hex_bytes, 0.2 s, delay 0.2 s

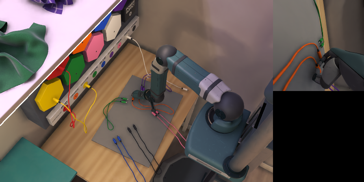R 44 1485 954, 11 84 53, -98 0 20, 2, tips 17 34 106, 18 58 108, 6 44 67. Base. Camera 1493, 1 83 55, 100 -1 0

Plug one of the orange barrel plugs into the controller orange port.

7AD764715811801818FFF80E8817BF81A78D7B48007FE7F2800800800
